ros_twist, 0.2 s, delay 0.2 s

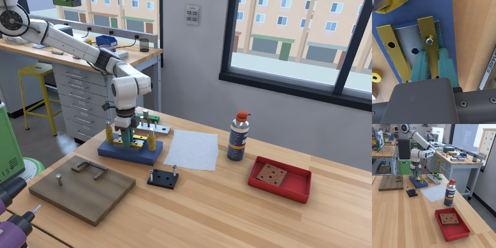R 770 21 68, 0 0 -100, 15 -99 0, 17. Base. Camera 1281 -687 667, -31 80 -51, 92 38 4

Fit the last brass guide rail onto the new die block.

twist: {linear: {x: 0.000, y: 0.000, z: 0.000}, angular: {x: 0.00, y: 0.00, z: 0.00}}
gripper: {position: 0.031}
cmd_vel: {linear: {x: 0.000, y: 0.000}, angular: {z: 0.00}}
